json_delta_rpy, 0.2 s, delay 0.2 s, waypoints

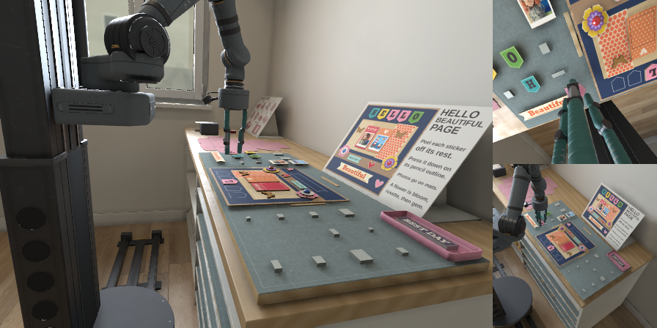R 407 78 76, 1 1 -100, 35 -94 -1, 41. Base. Camera 220 -791 251, 26 93 -25, 97 -25 7

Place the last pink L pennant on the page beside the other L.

{"arm": {"position": {"x": -15.5, "y": -57.4, "z": 0.0}, "rotation": {"roll": -0.4, "pitch": 0.3, "yaw": 26.0}, "grip": 0.28}, "base": {"forward": 0.1, "left": -0.5, "turn_left": 0.0}}
